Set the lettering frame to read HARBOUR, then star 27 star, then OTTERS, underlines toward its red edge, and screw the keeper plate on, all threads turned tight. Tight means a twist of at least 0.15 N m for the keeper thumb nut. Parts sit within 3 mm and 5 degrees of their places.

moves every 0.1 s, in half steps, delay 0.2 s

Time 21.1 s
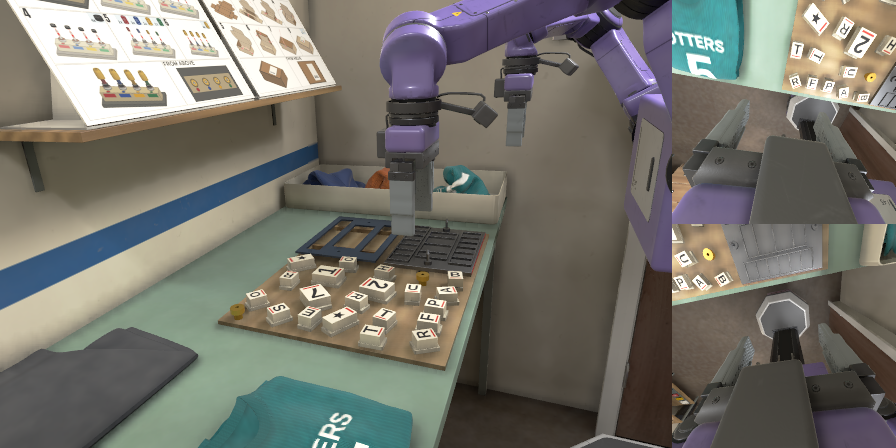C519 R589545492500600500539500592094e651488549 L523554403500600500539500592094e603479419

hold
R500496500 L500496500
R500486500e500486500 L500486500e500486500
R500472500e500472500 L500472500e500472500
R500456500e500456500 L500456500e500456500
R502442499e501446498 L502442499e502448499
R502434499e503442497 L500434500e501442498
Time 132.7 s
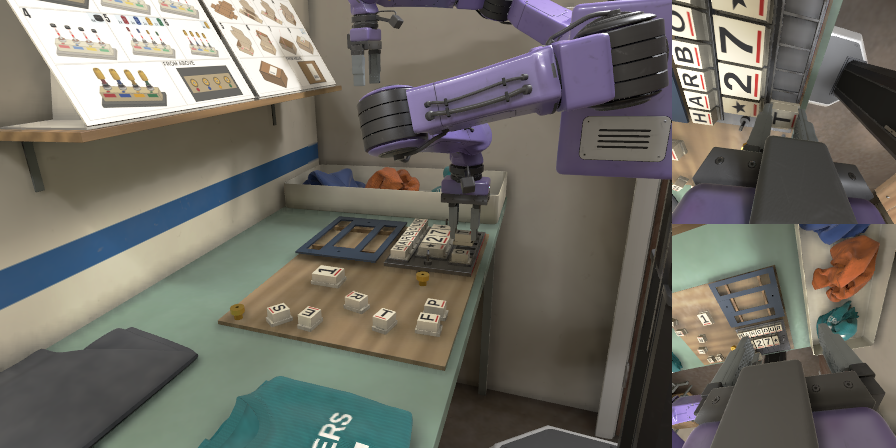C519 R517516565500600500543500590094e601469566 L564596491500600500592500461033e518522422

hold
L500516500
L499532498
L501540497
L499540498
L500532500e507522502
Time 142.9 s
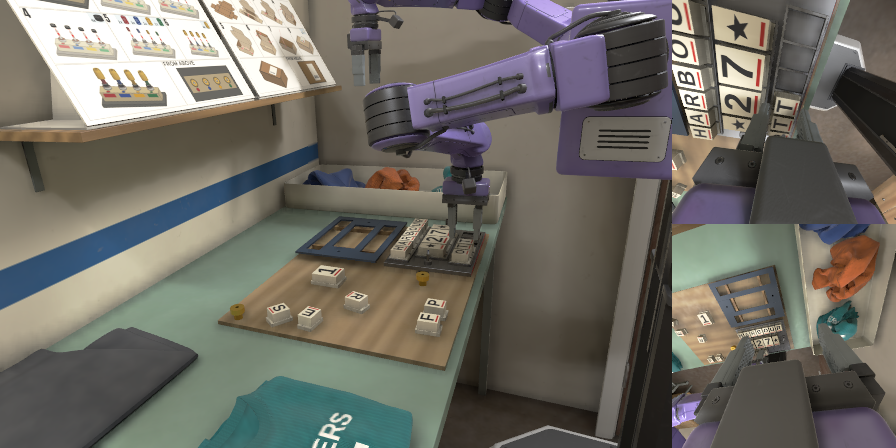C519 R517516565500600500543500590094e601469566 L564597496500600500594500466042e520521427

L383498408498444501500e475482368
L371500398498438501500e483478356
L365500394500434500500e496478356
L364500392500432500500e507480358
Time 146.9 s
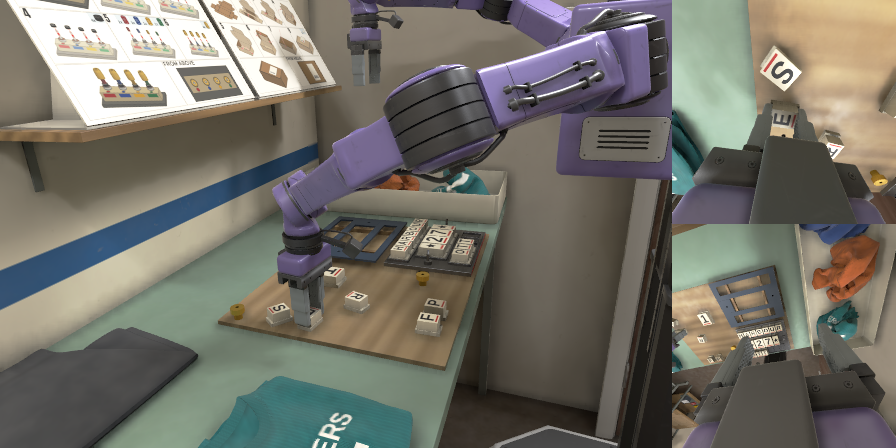C519 R517516565500600500543500590094e601469566 L481607432500600500551500586033e524515369

L503438501
L512444508499504498500
L522458519499510498500
L547472540500522500500
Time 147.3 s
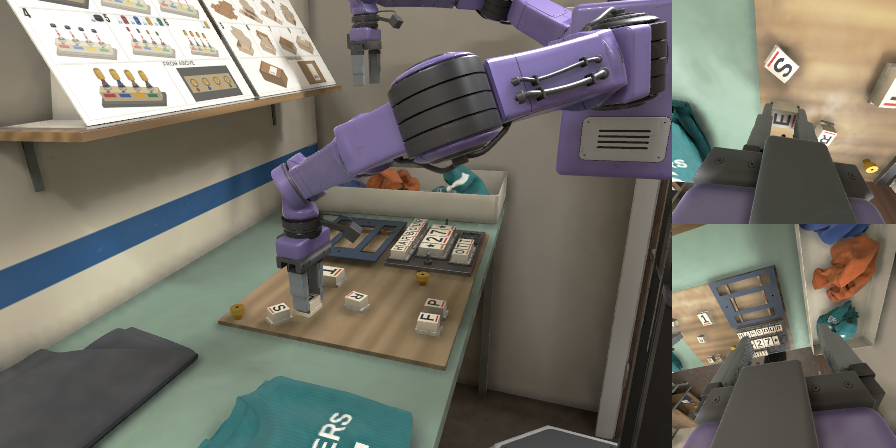C519 R517516565500600500543500590094e601469566 L482598432500600500551500586033e525512367

L572482560500534500500e494500511
L601488585500548500500e486504525
L621494603500556500500e477506541
L636498613500564500500e470510561
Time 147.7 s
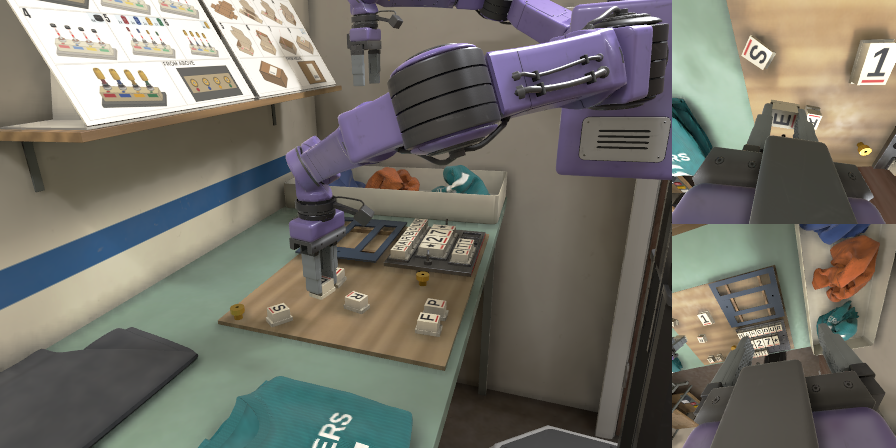C519 R517516565500600500543500590094e601469566 L491594440500600500564500577033e524511368

L642500617500566500500e466510573
L644500618499566498500e464510589
L644500618499566498500e465514608
L644498618500566500500e470516621
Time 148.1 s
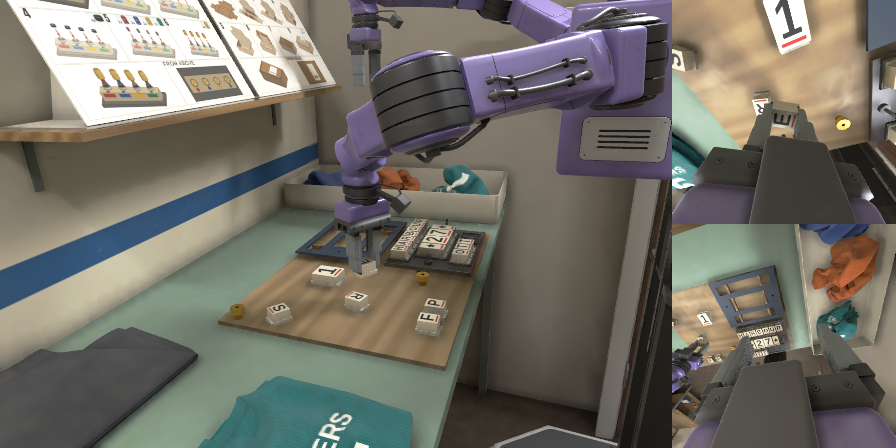C519 R517516565500600500543500590094e601469566 L513594458499600500586501550033e519512379

L647498619502568499500e477516635
L645498620502568499500e487518644
L644500618502568499500e499518653
L644500618502566499500e514524658
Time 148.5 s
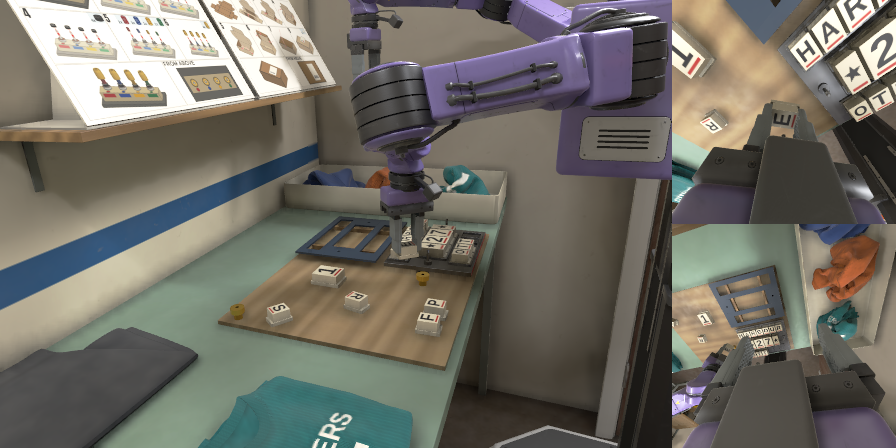C519 R517516565500600500543500590094e601469566 L536594477500600500599500516033e515515400

L642500617502566499500e529526658
L632502608502560499500e539526646
L615504593502552499500e543522623
L588510571502538499500e540522592
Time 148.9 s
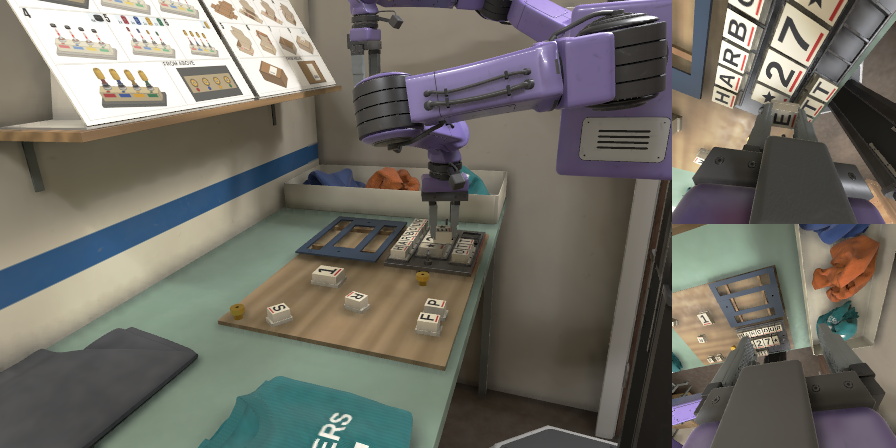C519 R517516565500600500543500590094e601469566 L558594495500600500598500480033e518518425

L560512550502526499500e532522561
L532510528502516499500e519514533
hold
hold
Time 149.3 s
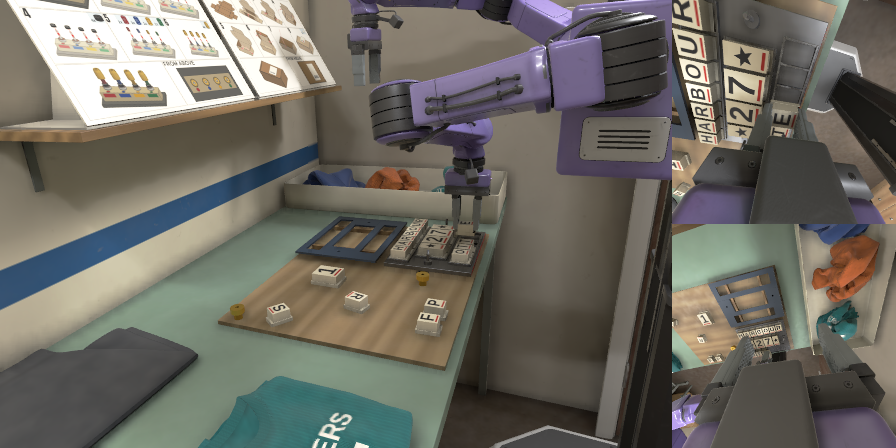C519 R517516565500600500543500590094e601469566 L569596505500600500593500462033e524522437

hold
hold
L500516500
L500532500
L500542500
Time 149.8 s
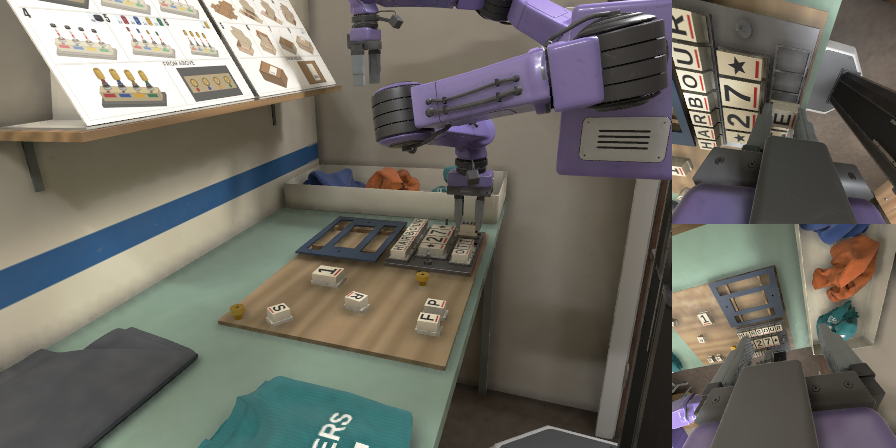C519 R517516565500600500543500590094e601469566 L570596506500600500592500461033e524522438

L500540500e508528499
L500532500
L498524501
hold
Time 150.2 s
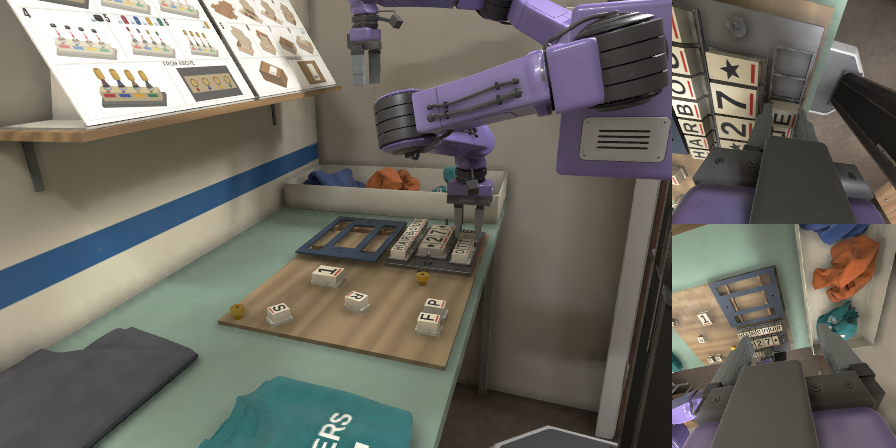C519 R517516565500600500543500590094e601469566 L570603506500600500592500461033e525526438

hold
L500502500
hold
hold
L500502500500500500510
L500502500500500500509
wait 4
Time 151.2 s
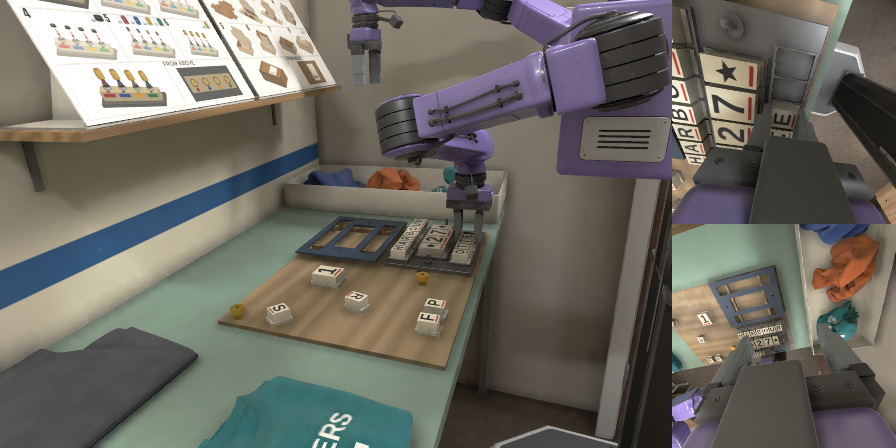C519 R517516565500600500543500590094e601469566 L570604506500600500592500461033e526527438

hold
hold
L501488497
L501466497
L496454495
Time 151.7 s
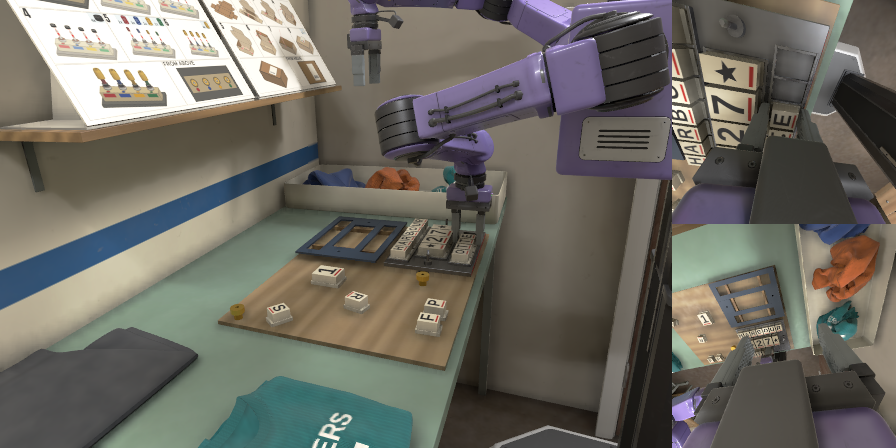C519 R517516565500600500543500590094e601469566 L570605506500600500592500461042e526527438

L487458488e486476486
L470472473498502501500e478482466
L448482454500506500500e470488439
L424490431500508500500e463490409
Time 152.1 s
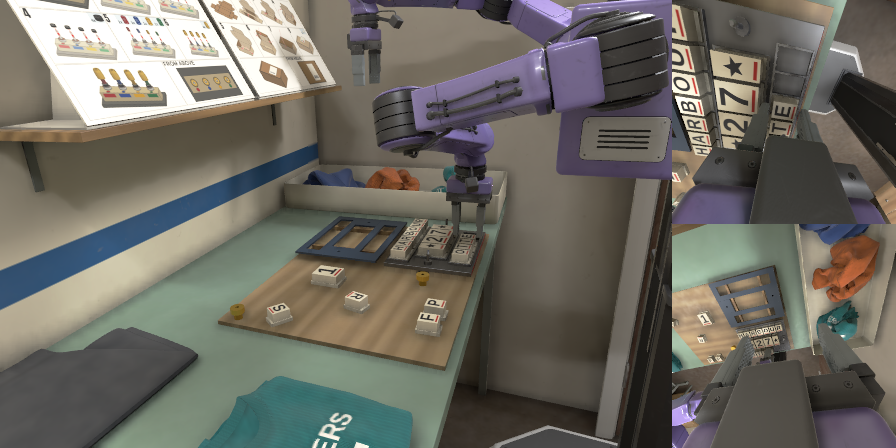C519 R517516565500600500543500590094e601469566 L569598505500600501592500461042e523523436

L401494410500510500500e460488380
L387498396498512501500e464486362
L380498390498512501500e475488351
L377500387498514501500
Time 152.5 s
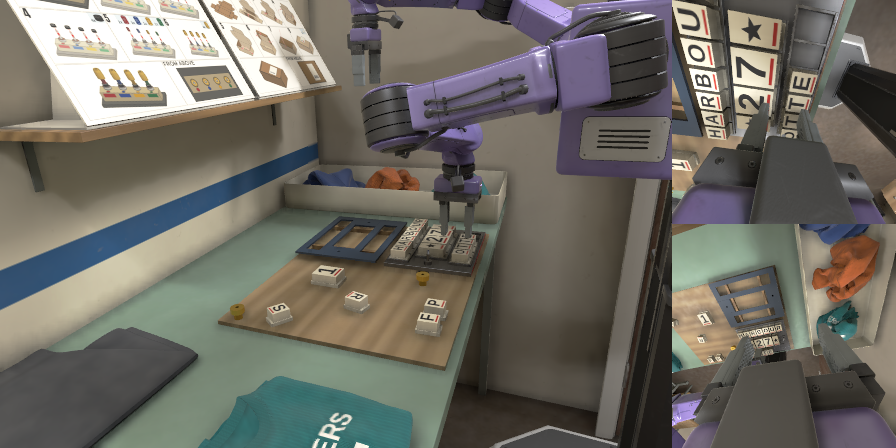C519 R517516565500600500543500590094e601469566 L557597494500600501590500457042e517521419

L376500385498514501500
L376500385498514501500e510482355
L376500385498512501500e521486361
L374500386500512500500e530488373
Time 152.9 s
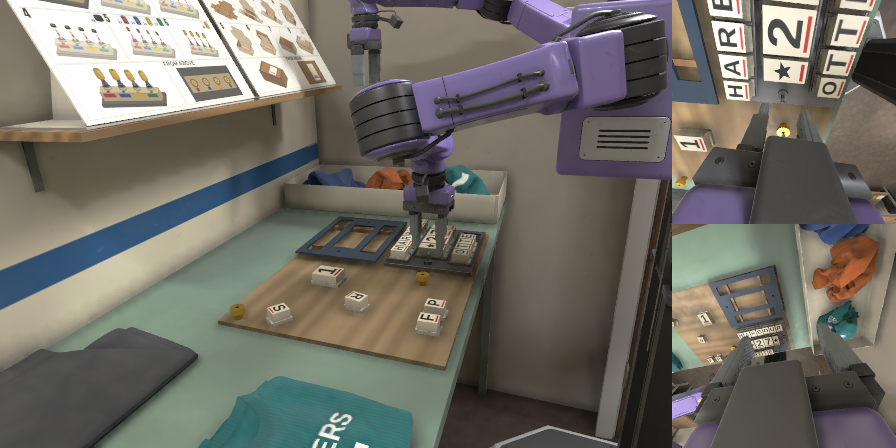C519 R517516565500600500543500590094e601469566 L537597476500600500587500450042e516518395

L376502383498512501500e535486386
L383504391498512501500e535486403
L393508402498512501500e533488423
L413514420e526494445
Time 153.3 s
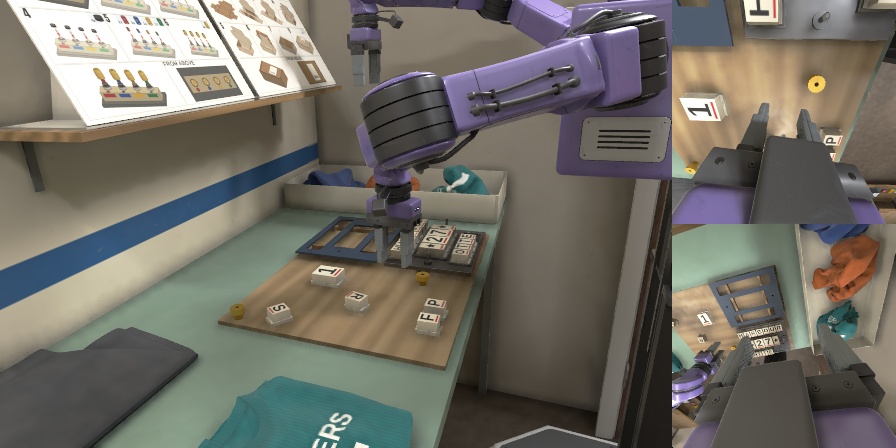C519 R517516565500600500543500590094e601469566 L518597458500600500583500444042e521516376

L437520443500506500500e519500465
L462520463500504500500e512504480
L479514480
hold
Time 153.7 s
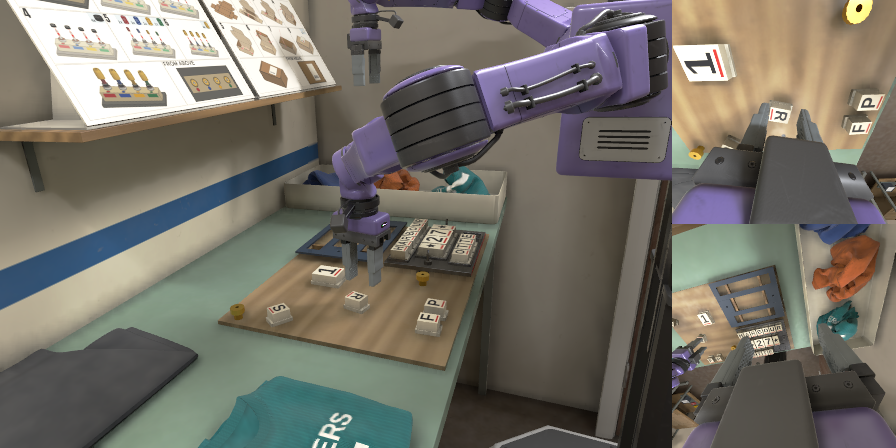C519 R517516565500600500543500590094e601469566 L504599446501600500580500441042e524516369

hold
hold
hold
L500518500
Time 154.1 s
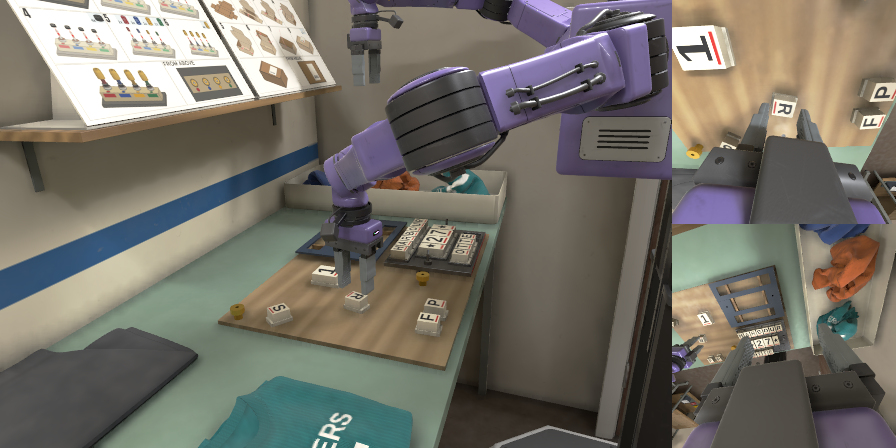C519 R517516565500600500543500590094e601469566 L503600444500600500580500440042e525516369

L500536500
L500544500
L501538502
hold
hold
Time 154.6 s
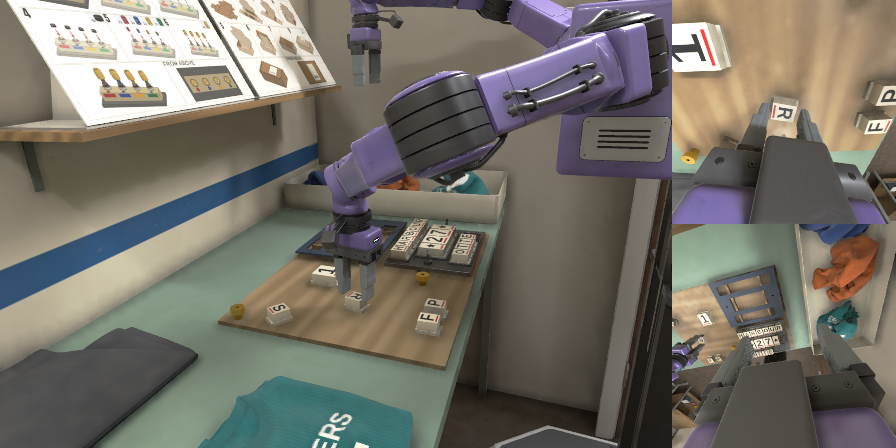C519 R517516565500600500543500590094e601469566 L503605444500600500580500440042e524518370

hold
hold
L500500500500500500482
hold
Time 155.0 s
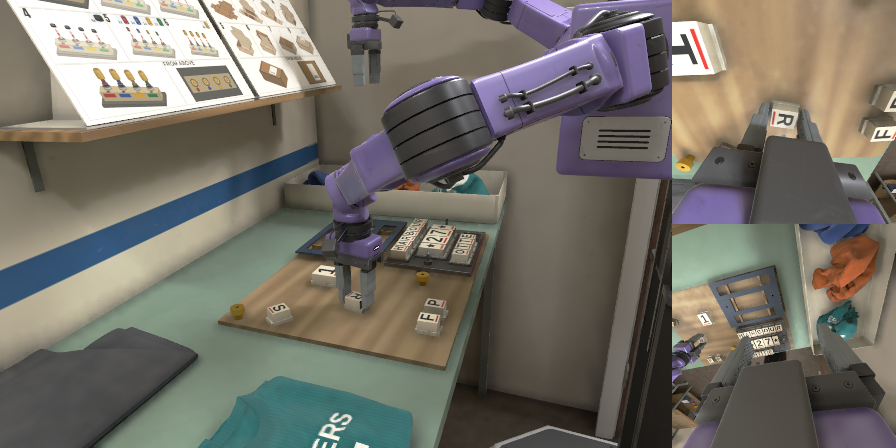C519 R517516565500600500543500590094e601469566 L503607444500600500580500440042e524518370

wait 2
L500498500
L500482500
L500462500
L500444500
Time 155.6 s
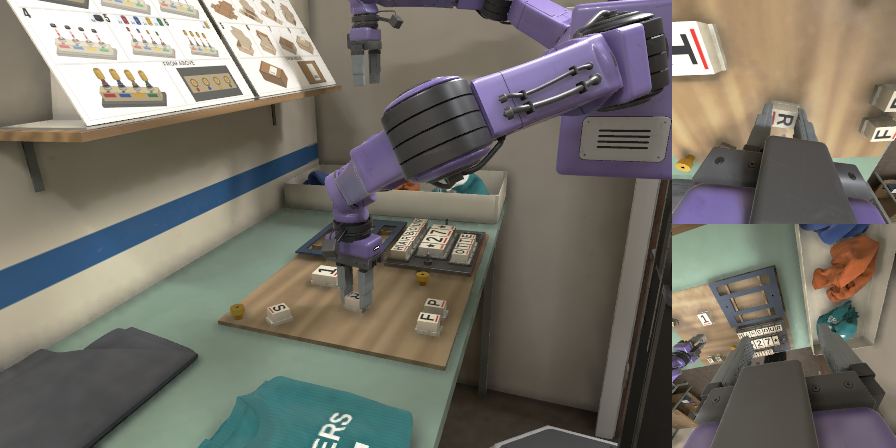C519 R517516565500600500543500590094e601469566 L503607444500600500580500440033e524518370

L503438501500502500500e505480485
L509444507500510500500e503484490
L520456518500522500500e498490501
L538470537498544501500e491498514
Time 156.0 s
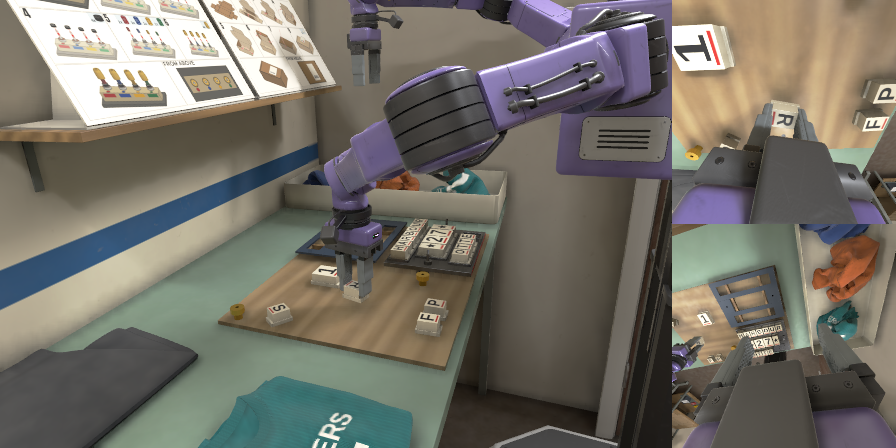C519 R517516565500600500543500590094e601469566 L503599444500600500580500439033e525515368

L558480555498568501500
L580490579500594500500
L597494596500614500500e467514577
L609498606500626500500e467522592
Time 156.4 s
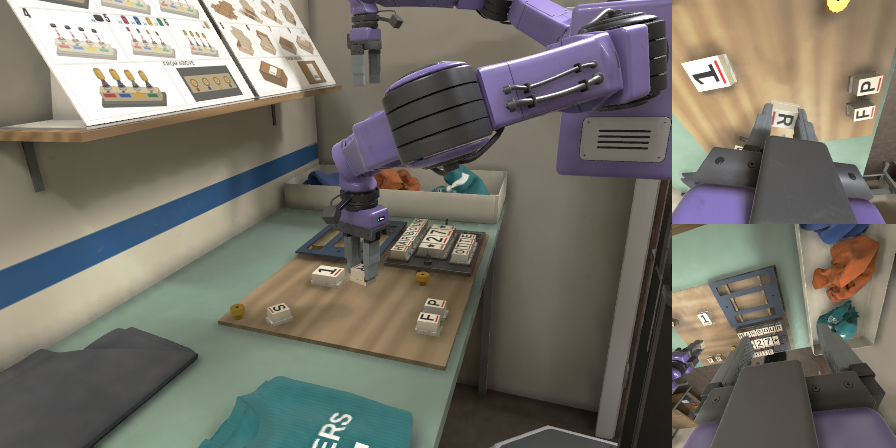C519 R517516565500600500543500590094e601469566 L509594450500600500562500421033e522515373

L613498609500632500500e469526604
L615500610500634500500e475528613
L615500610502634499500e482528620
L615500610502634499500e491526632
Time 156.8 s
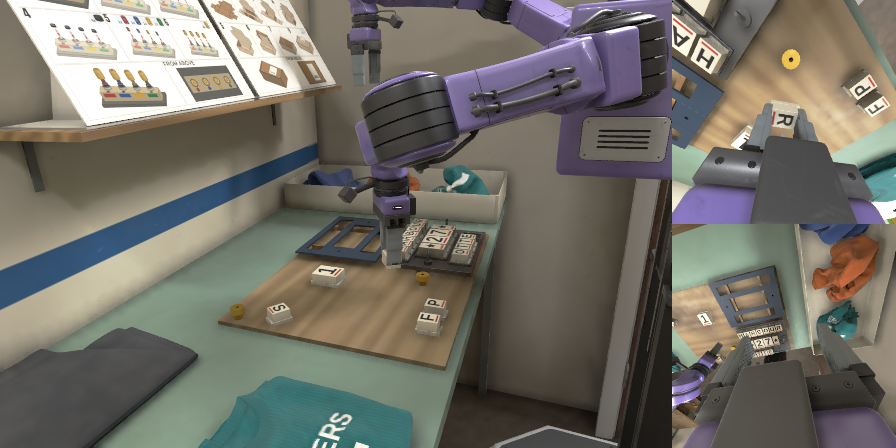C519 R517516565500600500543500590094e601469566 L525594467500600499498499400033e517518389

L615500610501634497500e501528635
L615498610500634500500e513530639
L615498610500634500500e525534638
L613498611502634499500e535530636
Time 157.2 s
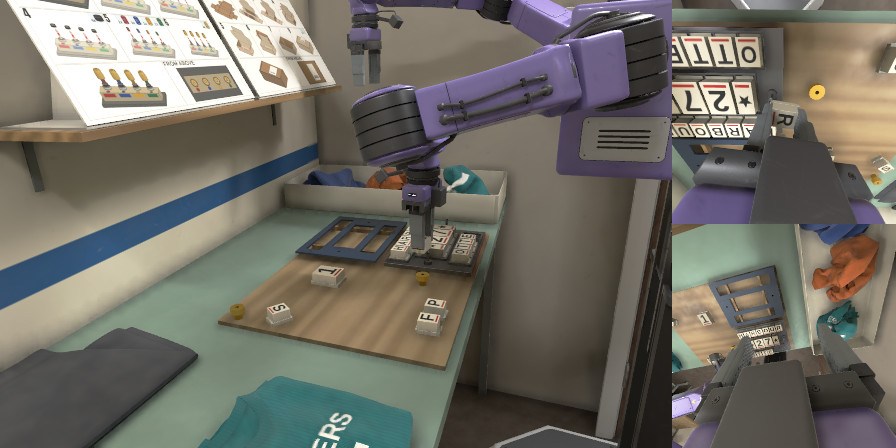C519 R517516565500600500543500590094e601469566 L543594484500600499431499428033e516523410

L613500609502632499500e547532632
L603502600502620499500e552528617
L591506587502604499500e556530601
L568510566502580499500e548526574
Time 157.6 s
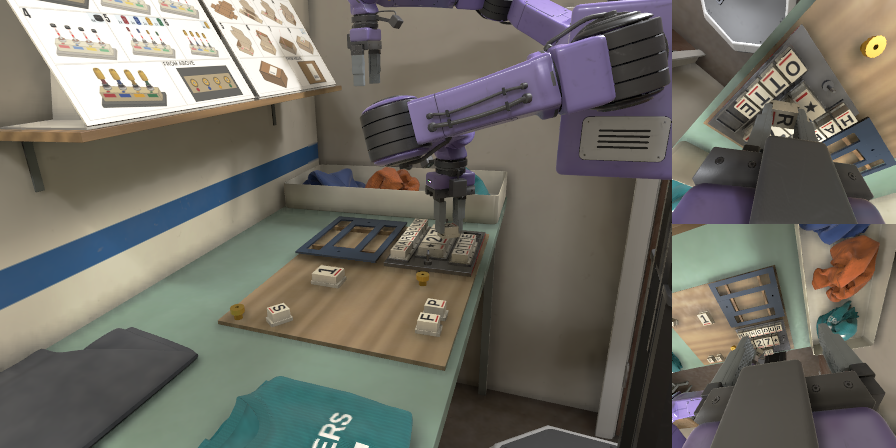C519 R517516565500600500543500590094e601469566 L561594502500600499400500492033e523528431

L548512546502556499500e536522548
L526510524502532499500
hold
L503502503
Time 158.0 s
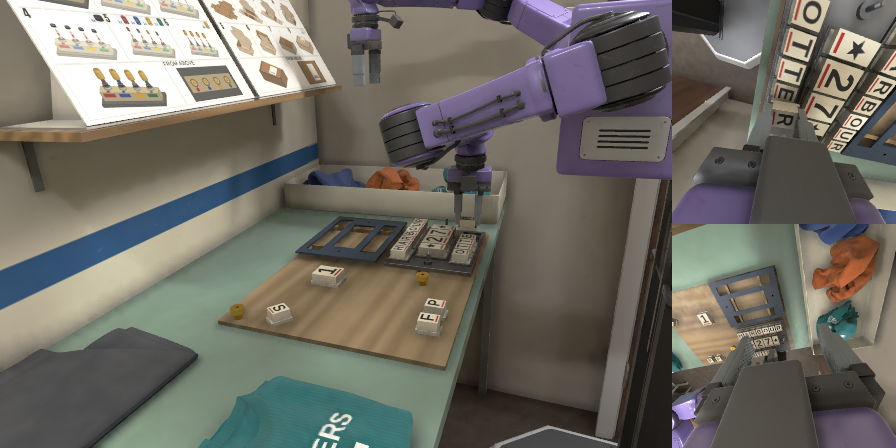C519 R517516565500600500543500590094e601469566 L572595512500600499406500535033e529531441

hold
hold
hold
L500518500
L500534500
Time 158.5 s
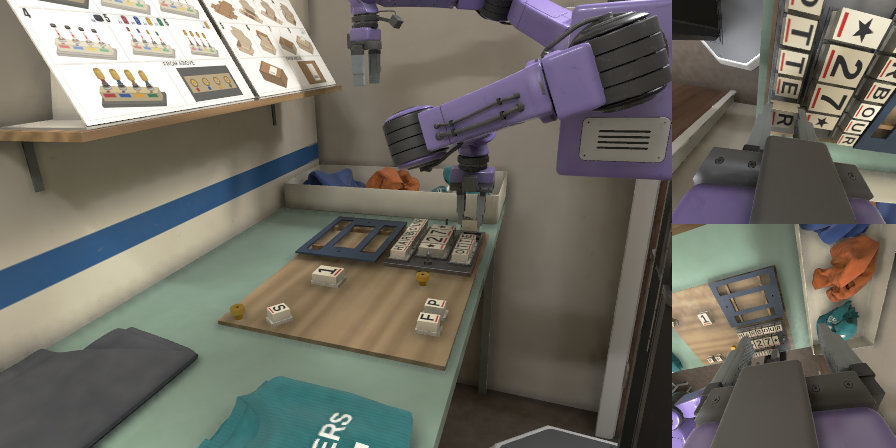C519 R517516565500600500543500590094e601469566 L573596513500600500408500539033e530531442

L500542500
L500538500e509524496
L500532500
L500524500
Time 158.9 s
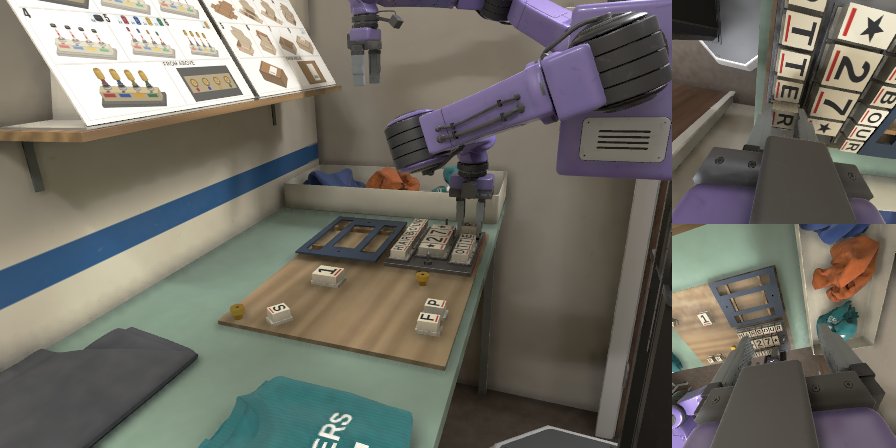C519 R517516565500600500543500590094e601469566 L573601513500600500408500539033e531534442

hold
hold
L500502500
hold
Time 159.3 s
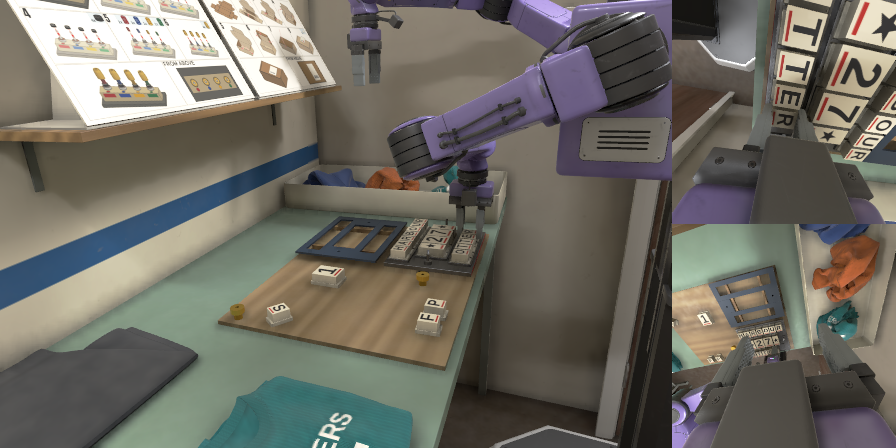C519 R517516565500600500543500590094e601469566 L573604513500600500408500539033e532536441

hold
L500502500500500500510
L500502500500500500509
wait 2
L500488500
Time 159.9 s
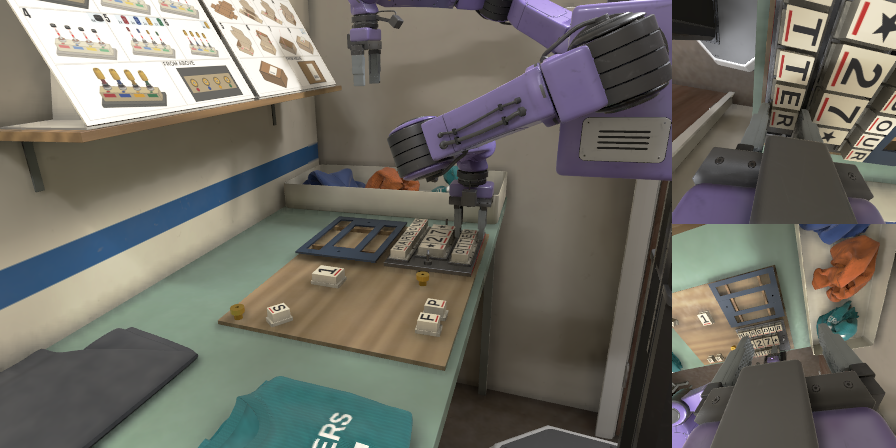C519 R517516565500600500543500590094e601469566 L573605513500600500408500539042e532536441

L499466498
L494454496
L485458489500496500500e482478488
L464470473500490500500e474484467
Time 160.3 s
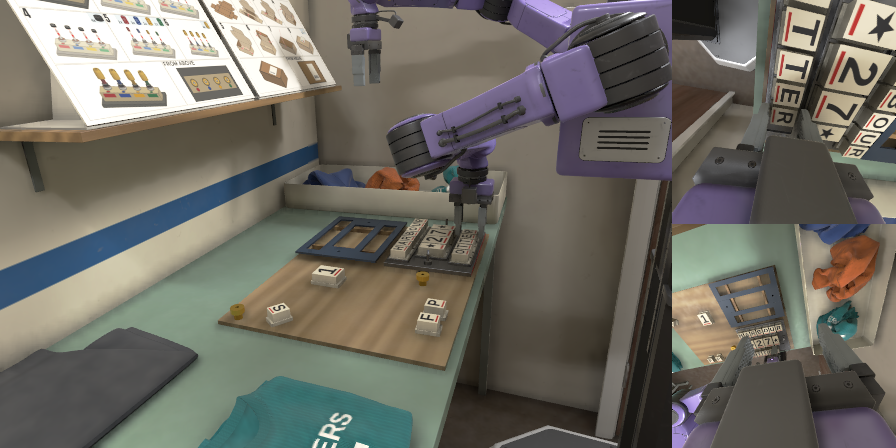C519 R517516565500600500543500590094e601469566 L573601513500600500408500539042e530534441

L437482454500484500500e462486440
L407490431500478500500e453488411
L381494413500470500500e448486383
L362498399500466500500e452484364
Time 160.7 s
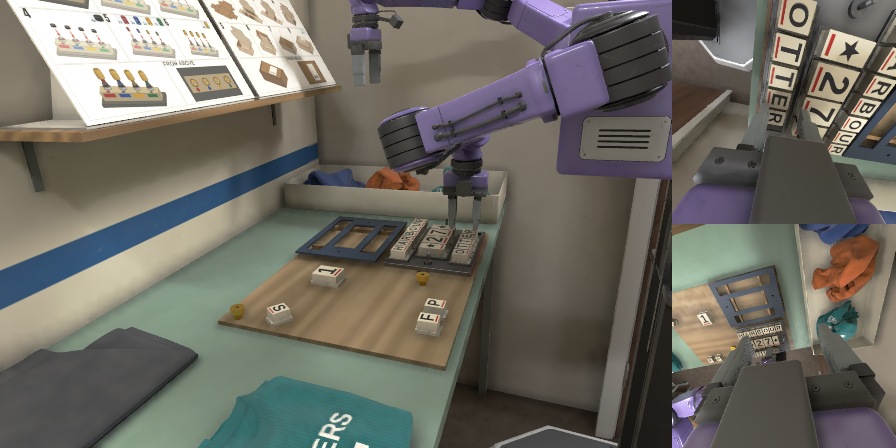C519 R517516566500600500543500590094e601469566 L565597507500600500405500532042e525531433

L353500392498462501500e462482356
L350500389497462499500e472478356
L348500389497462499500e485478360
L348500389500462500500e496476367
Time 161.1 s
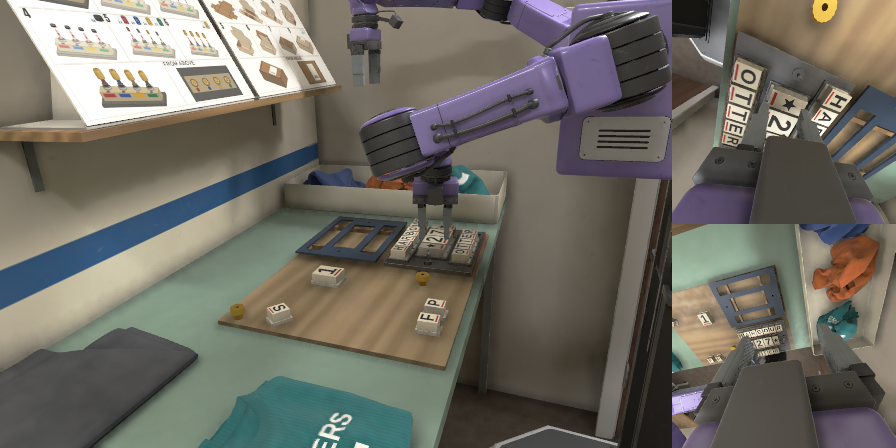C519 R517516565500600500543500590094e601469566 L542597491500600500401500513042e518529411

L348500389500462500500e506478376
L347500387498462501500e513478388
L349500387498462501500e516480404
L350500389498462501500e519482416
